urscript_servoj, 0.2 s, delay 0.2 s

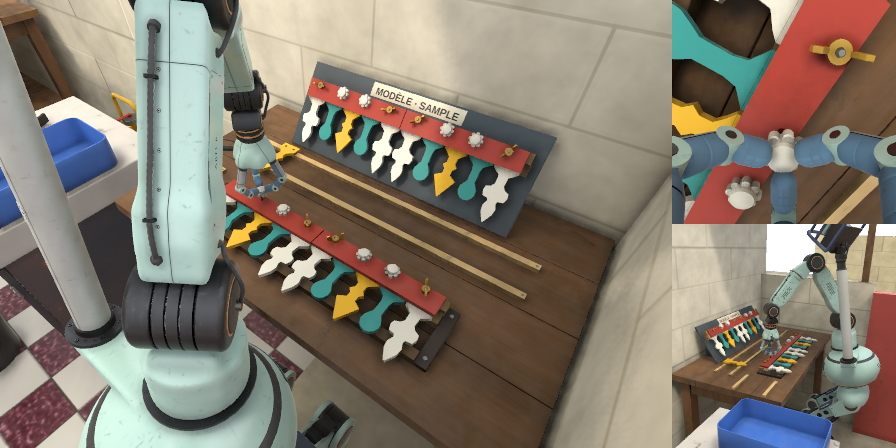R joints -37 17 117 -10 38 45, 314 250 66, -1 0 -100, 100 -1 -1, 17, tips 0 -17 133, 15 8 133, -14 8 133. Torso joints 184. Base. Camera -145 -326 676, 55 43 -71, 60 -80 -2
servoj([-0.6425, 0.2923, 2.0506, -0.1809, 0.6635, 0.7885])
rq_move(224)
set_thumb([0.000, -0.017, 0.133])
set_index([0.015, 0.008, 0.133])
set_middle([-0.014, 0.008, 0.133])
set_torso([0.184])
set_base([0.000, 0.000, 0.0000])

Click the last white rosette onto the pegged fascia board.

servoj([-0.6408, 0.3241, 2.0586, -0.1884, 0.6234, 0.7974])
rq_move(250)
set_thumb([0.000, -0.013, 0.130])
set_index([0.007, 0.004, 0.128])
set_middle([-0.007, 0.004, 0.128])
